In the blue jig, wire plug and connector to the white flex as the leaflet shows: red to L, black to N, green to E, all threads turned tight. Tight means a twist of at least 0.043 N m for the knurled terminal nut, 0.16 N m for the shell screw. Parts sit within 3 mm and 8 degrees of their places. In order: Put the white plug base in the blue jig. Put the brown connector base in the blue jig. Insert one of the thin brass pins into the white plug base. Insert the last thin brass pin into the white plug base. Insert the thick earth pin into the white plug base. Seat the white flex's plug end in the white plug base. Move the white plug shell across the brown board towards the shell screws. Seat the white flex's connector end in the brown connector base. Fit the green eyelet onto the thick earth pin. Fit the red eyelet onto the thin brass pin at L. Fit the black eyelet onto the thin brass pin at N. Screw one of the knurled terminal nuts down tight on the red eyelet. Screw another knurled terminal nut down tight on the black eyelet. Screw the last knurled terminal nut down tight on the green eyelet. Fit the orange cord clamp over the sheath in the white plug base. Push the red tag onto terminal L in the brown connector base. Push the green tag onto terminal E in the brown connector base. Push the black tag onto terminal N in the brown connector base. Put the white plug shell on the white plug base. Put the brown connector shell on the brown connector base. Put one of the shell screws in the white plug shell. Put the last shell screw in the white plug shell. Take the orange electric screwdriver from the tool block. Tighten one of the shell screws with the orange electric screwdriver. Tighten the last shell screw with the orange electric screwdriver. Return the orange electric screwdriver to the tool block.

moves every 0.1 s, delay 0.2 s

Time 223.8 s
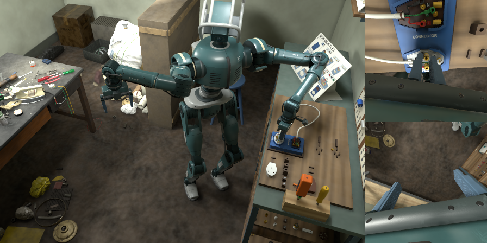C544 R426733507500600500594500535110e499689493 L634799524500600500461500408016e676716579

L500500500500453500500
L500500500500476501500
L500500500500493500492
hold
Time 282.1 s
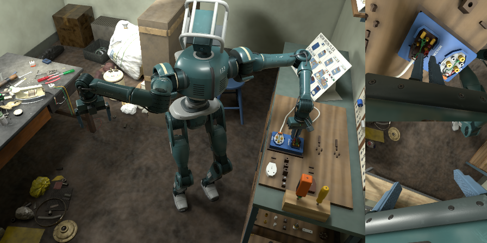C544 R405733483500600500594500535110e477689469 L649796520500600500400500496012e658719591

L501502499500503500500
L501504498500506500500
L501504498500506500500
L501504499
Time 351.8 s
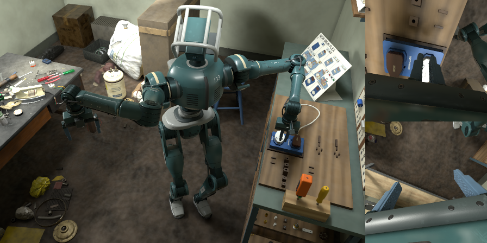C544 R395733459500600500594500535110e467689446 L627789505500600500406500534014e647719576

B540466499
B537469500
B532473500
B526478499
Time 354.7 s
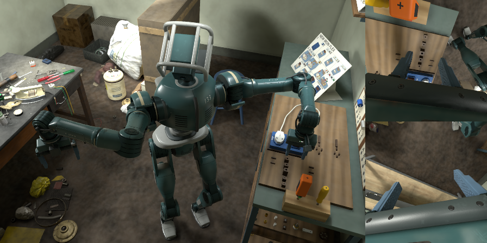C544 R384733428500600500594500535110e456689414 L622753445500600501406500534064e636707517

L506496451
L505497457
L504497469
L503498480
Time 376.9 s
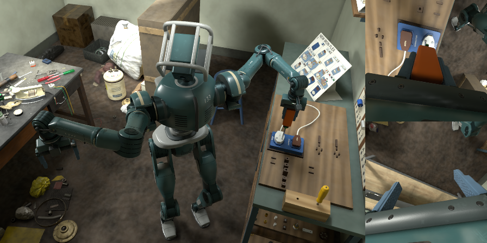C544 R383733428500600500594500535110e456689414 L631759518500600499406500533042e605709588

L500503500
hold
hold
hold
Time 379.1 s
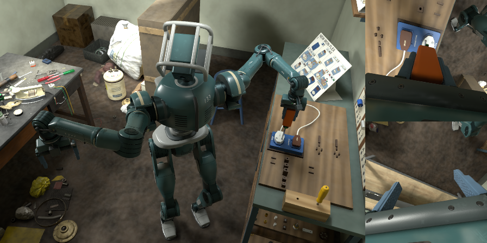C544 R383733428500600500594500535110e456689414 L631760518499600499405500531042e605709589

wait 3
L500502500
L500501500
L501500500500500499500
L501500500500497499500
L501499500501497499500
L501497500
L500492500
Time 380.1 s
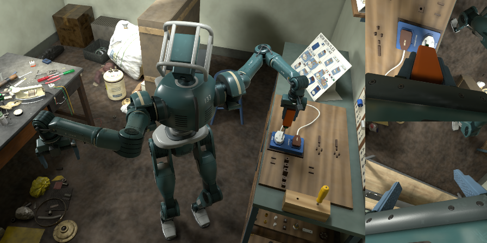C544 R384733428500600500594500535110e456689414 L632760518500600499404500528042e605709588

L500488500
L500487500
L499488500
hold
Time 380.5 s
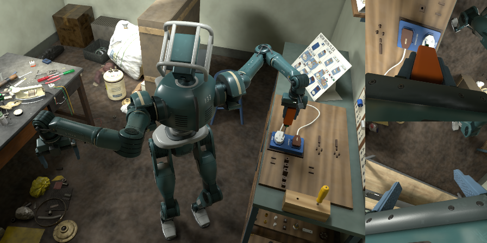C544 R384733428500600500594500535110e456689414 L632756518500600500404500528042e605708588

L500497500
hold
hold
L499495493
L499492483
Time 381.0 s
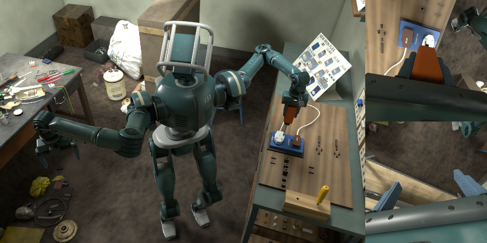C544 R384733428500600500594500535110e456689414 L632754518500600500404500528042e606708588

L499493468
L498497456e538507464
L498499449500501500500
L498499448499501500500
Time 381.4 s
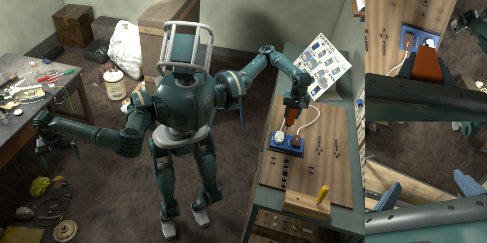C544 R384733428500600500594500535110e456689414 L631752508500600500404500528042e617709578

L498499448
L498499449
L498499448500501500500
L498499448
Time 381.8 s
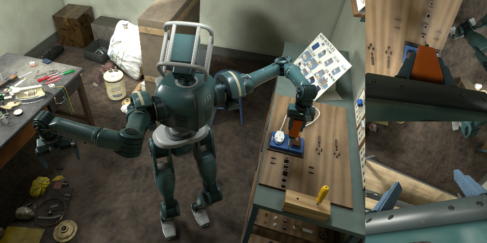C544 R384733428500600500594500535110e456689414 L631752486500600500404500529042e631715557

L497499448
L498499449e508512445
L498499448500501500500
L498498448
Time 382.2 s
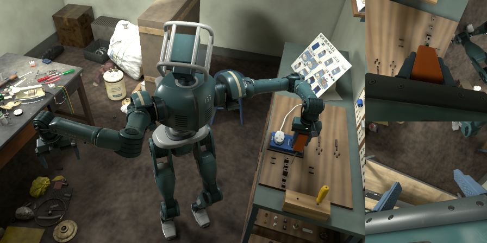C544 R384733428500600500594500535110e456689414 L630752464500600500404500530042e637723532

L497499449e496496451
Re500500500 L498499450499501500500e494484458
L499498454e493483461
L500500460e492491466
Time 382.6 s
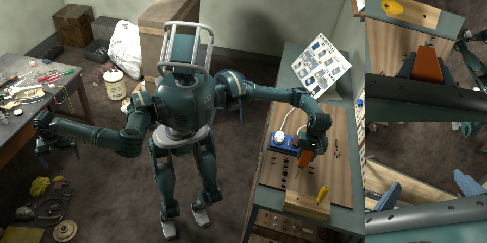C544 R384733428500600500594500535110e456689414 L629752440500600501405499531042e636721510

L500504474e494498478
L500508488e498501491
L501505497
L501501499
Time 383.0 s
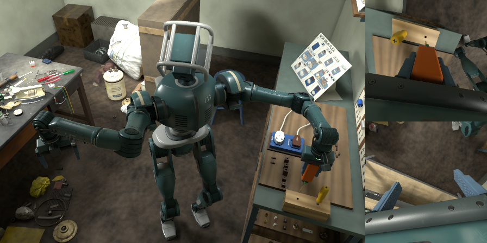C544 R384733428500600500594500535110e456689414 L629754428500600500405500531042e633719500

L500499500
hold
hold
hold
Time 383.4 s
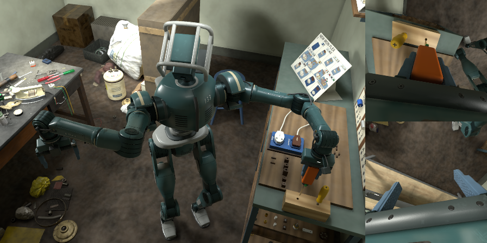C544 R384733428500600500594500535110e456689414 L629755428500600500405500531042e633719500

hold
L500499501
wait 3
L500504500
L500509500
L500512499
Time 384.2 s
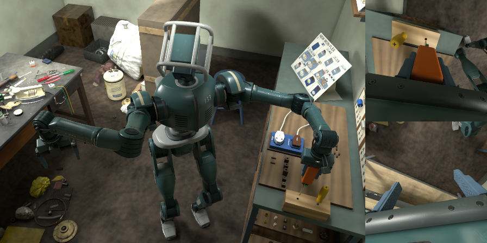C544 R384733428500600500594500535110e456689414 L629755428500600500405500531042e633720500

L500510499
L500506500
L500501500500501500500
hold
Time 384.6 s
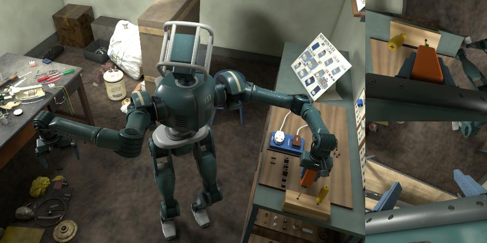C544 R384733428500600500594500535110e456689414 L629760427500600500405500531042e633721501

hold
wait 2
L499500500
L499502500
L500503500
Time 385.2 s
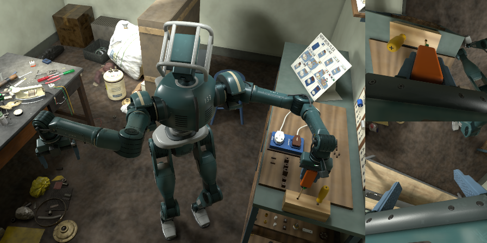C544 R384733428500600500594500535110e456689414 L629760427500600500405500532042e633722501

L500504501
L500504501
L500504500
L500502500
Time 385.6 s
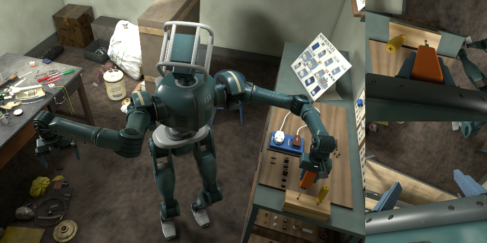C544 R384733428500600500594500535110e456689414 L629762428500600500405500532042e633722501

hold
hold
L500505500
L500512500
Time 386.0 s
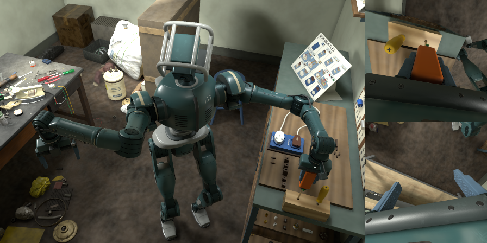C544 R384733428500600500594500535110e456689414 L629763428500600500405500532042e633723501

L500517500
L500518500
L499518500
L500517500
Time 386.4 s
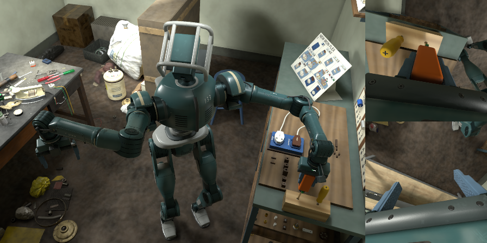C544 R384733428500600500594500535110e456689414 L629770427499600500405500532042e634725502

L500515500
L500511500
L500506500
hold
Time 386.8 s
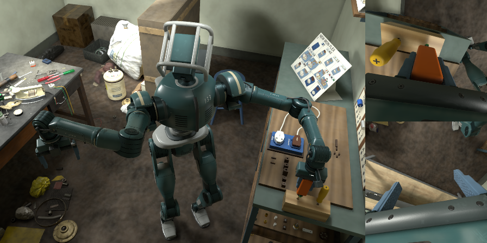C544 R384733428500600500594500535110e456689414 L629776427500600500405500532042e633727502

hold
hold
L500499500500500500518
hold
hold
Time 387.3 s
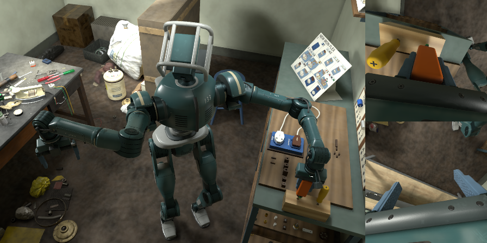C544 R384733428500600500594500535110e456689414 L629777427499600500405499532044e633728502

hold
hold
hold
L500492500
L500482500
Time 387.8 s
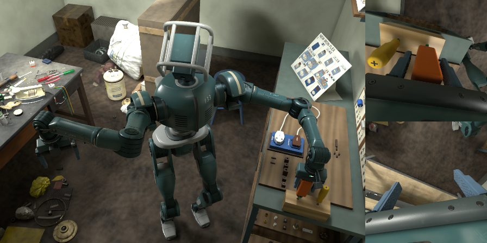C544 R384733428500600500594500535110e456689414 L629777427499600500405499532060e633728502

L499473500
L499469501
L500466500
L499468501
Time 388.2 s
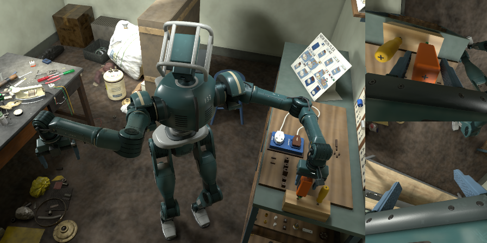C544 R384733428500600500594500535110e456689414 L629767428500600500405500532060e634724501

L490476504
L480484507
L474491510
L472497510
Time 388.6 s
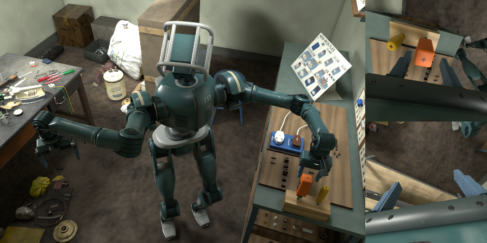C544 R384733428500600500594500535110e456689414 L626757429500600500405500532060e634721501

L478500508
L485500505
L493500503
hold
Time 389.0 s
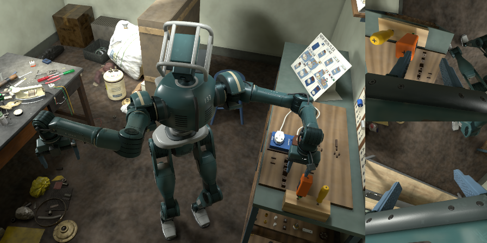C544 R384733428500600500594500535110e456689414 L616755432500600500405500532060e634721502

hold
L500500500500499500500
hold
L500500500500500500500
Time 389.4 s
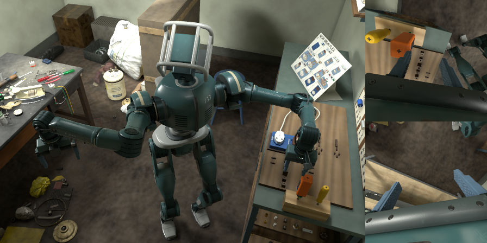C544 R384733428500600500594500535110e456689414 L615755433500600500405500532060e634721502

hold
hold
hold
hold
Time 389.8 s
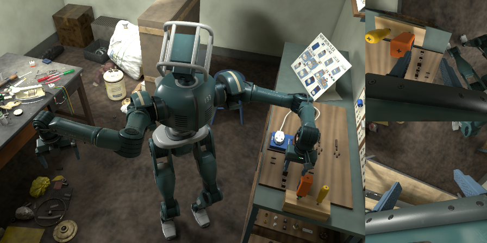C544 R384733428500600500594500535110e456689414 L615755433500600500405500531060e634721502

hold
hold
hold
hold
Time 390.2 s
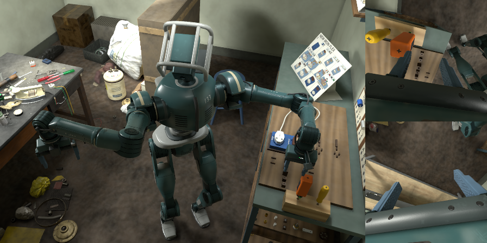C544 R384733428500600500594500535110e456689414 L615755433500600500405500531060e634721502

done
